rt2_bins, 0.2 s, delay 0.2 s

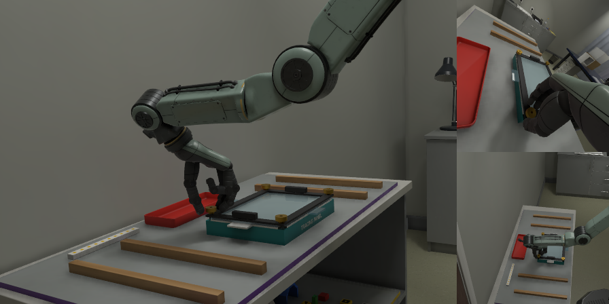R 580 -223 80, 0 0 -100, -82 -57 0, 31, tips 19 31 149, 30 81 150, 9 81 150, -13 48 80. Base. Camera 275 878 370, 22 -96 -15, -97 -22 -6

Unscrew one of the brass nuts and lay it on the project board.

0 128 128 128 127 128 131 204 128 132 128 128 124 128 128 124 128 128 128 128 128 128 128
